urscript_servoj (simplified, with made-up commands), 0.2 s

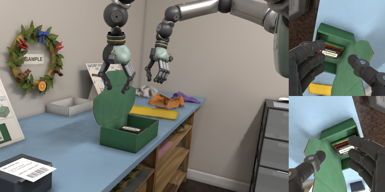R joints 115 32 -127 89 -55 26 -11, 611 -175 253, 4 22 -98, -95 32 3, 36, tips 0 -28 145, 23 27 146, 0 26 147, -23 26 147. L joints 111 34 -119 88 -62 24 -18, 608 180 254, 3 -21 -98, 96 27 -3, 37, tips 0 27 145, 23 -27 146, 0 -27 146, -23 -27 146. Torso joints 831. Base. Camera 178 953 391, 38 -91 -18, -91 -40 8
right: servoj([2.0129, 0.5523, -2.2079, 1.5556, -0.9551, 0.4566, -0.1900])
right: rq_move(181)
right: set_thumb([0.000, -0.028, 0.145])
right: set_index([0.023, 0.027, 0.146])
right: set_middle([0.000, 0.026, 0.147])
right: set_ring([-0.023, 0.026, 0.147])
left: servoj([1.9361, 0.5940, -2.0702, 1.5299, -1.0872, 0.4116, -0.3136])
left: rq_move(180)
left: set_thumb([0.000, 0.027, 0.145])
left: set_index([0.023, -0.027, 0.146])
left: set_middle([0.000, -0.027, 0.146])
left: set_ring([-0.023, -0.027, 0.146])
set_torso([0.831])
set_base([0.000, 0.000, 0.0000])

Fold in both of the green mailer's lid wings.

right: servoj([1.9724, 0.5343, -2.2210, 1.3784, -0.8659, 0.5738, -0.3955])
right: rq_move(190)
right: set_thumb([0.000, -0.027, 0.145])
right: set_index([0.023, 0.028, 0.146])
right: set_middle([0.000, 0.025, 0.147])
right: set_ring([-0.023, 0.026, 0.148])
left: servoj([1.9123, 0.5354, -2.1141, 1.3038, -1.0062, 0.5803, -0.5768])
left: rq_move(186)
left: set_thumb([0.000, 0.025, 0.145])
left: set_index([0.023, -0.026, 0.146])
left: set_middle([0.000, -0.026, 0.146])
left: set_ring([-0.023, -0.025, 0.146])
